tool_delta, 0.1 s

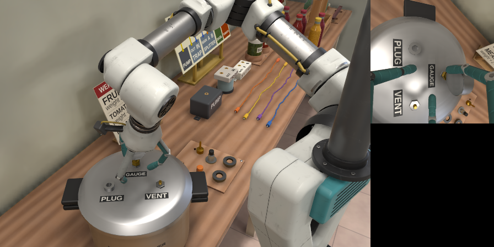R -128 572 578, -24 91 33, 42 -21 88, 65, tips 0 -40 200, 31 18 199, -35 20 200. Camera 822, 0 61 79, 100 0 0

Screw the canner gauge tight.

R515530506510482503503i505500501m500501500
